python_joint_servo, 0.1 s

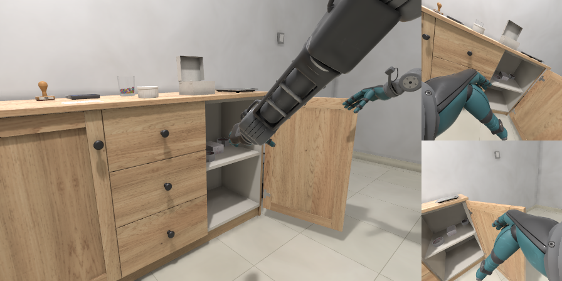R joints -46 4 7 118 -6 -11 69, 344 -294 751, 60 41 -69, 66 -75 12, 96, tips 15 -12 123, 21 106 124, 4 106 125, -13 107 122. L joints -10 44 -31 83 -15 19 112, 417 235 683, 18 -83 -53, -98 -19 -3, 96, tips 15 12 123, 21 -106 124, 4 -106 125, -13 -107 122. Torso joints 370. Base. Camera -77 825 875, 75 -62 -24, -64 -77 -1
right.servo_j([-0.800, 0.063, 0.125, 2.057, -0.102, -0.196, 1.210])
right.gripper.move(0.096)
right.move_thumb(0.015, -0.012, 0.123)
right.move_index(0.021, 0.106, 0.124)
right.move_middle(0.004, 0.106, 0.125)
right.move_ring(-0.013, 0.107, 0.122)
left.servo_j([-0.180, 0.769, -0.547, 1.449, -0.264, 0.324, 1.958])
left.gripper.move(0.096)
left.move_thumb(0.015, 0.012, 0.123)
left.move_index(0.021, -0.106, 0.124)
left.move_middle(0.004, -0.106, 0.125)
left.move_ring(-0.013, -0.107, 0.122)
torso.move(0.370)
base.move(0.000, 0.000, 0.000)

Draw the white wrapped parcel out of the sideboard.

right.servo_j([-0.789, 0.063, 0.123, 2.054, -0.102, -0.202, 1.210])
left.servo_j([-0.167, 0.769, -0.552, 1.443, -0.266, 0.324, 1.963])
base.move(0.017, 0.000, 0.039)
